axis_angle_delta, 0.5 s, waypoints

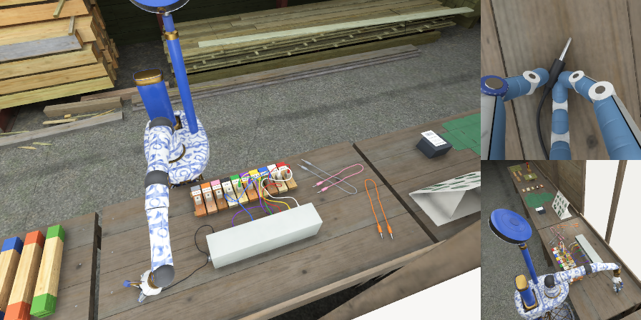R 650 -202 17, -22 -47 -86, -80 58 -12, 6, tips 0 -24 145, 8 0 148, -1 0 144. Base. Camera 1000 113 1092, -61 18 -77, 31 95 -3

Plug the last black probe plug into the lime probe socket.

position: -5.1 7.1 6.4; rotation: -0.09 -0.93 -0.35 10.3; gripper: 1.6; thumb: 0.0 1.4 -0.6; index: -2.5 -1.1 -1.8; middle: 1.8 -0.9 -1.3
base: 0.0 0.0 0.0
